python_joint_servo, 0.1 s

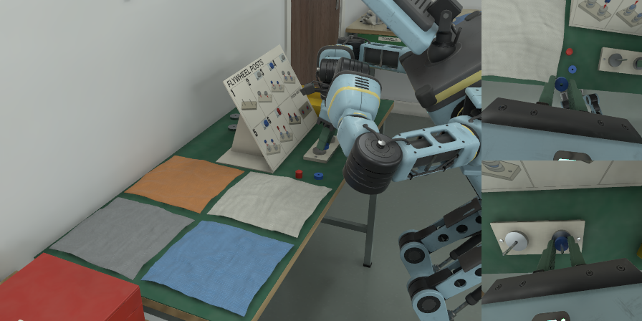R joints 122 40 -84 123 91 -96 90, 424 -149 40, 1 -2 -100, -12 -99 2, 24. L joints 125 40 -70 128 -92 97 -119, 443 125 134, 27 -13 -95, -42 -91 0, 25. Torso joints 294. Base. Camera 466 1365 721, 14 -88 -46, -99 -14 -4
right.servo_j([2.135, 0.706, -1.469, 2.153, 1.585, -1.669, 1.565])
right.gripper.move(0.024)
left.servo_j([2.187, 0.704, -1.225, 2.231, -1.613, 1.697, -2.074])
left.gripper.move(0.025)
torso.move(0.294)
base.move(0.000, 0.000, 0.000)

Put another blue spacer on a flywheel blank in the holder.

right.servo_j([2.124, 0.707, -1.475, 2.151, 1.570, -1.662, 1.561])
right.gripper.move(0.019)
left.gripper.move(0.020)
